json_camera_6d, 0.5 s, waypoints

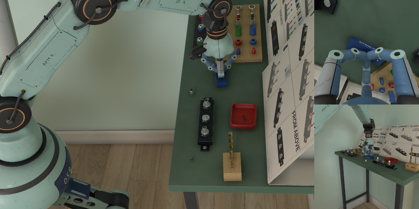R 196 -100 1393, 16 70 70, 1 -71 70, 0, tips 0 -6 133, 7 4 133, -6 3 133. Camera 958, -15 -70 -70
{"arm": {"position": [0.196, -0.100, 1.393], "rotation": [-0.988, 0.100, 0.121, 0.015, -0.710, 0.704], "gripper": 0.000, "thumb": [0.000, -0.006, 0.133], "index": [0.007, 0.004, 0.133], "middle": [-0.006, 0.003, 0.133]}}

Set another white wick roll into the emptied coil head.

{"arm": {"position": [0.193, -0.113, 1.380], "rotation": [-0.987, 0.101, 0.122, 0.015, -0.710, 0.704], "gripper": 0.000, "thumb": [0.000, -0.001, 0.130], "index": [0.000, 0.000, 0.127], "middle": [0.002, -0.001, 0.127]}}
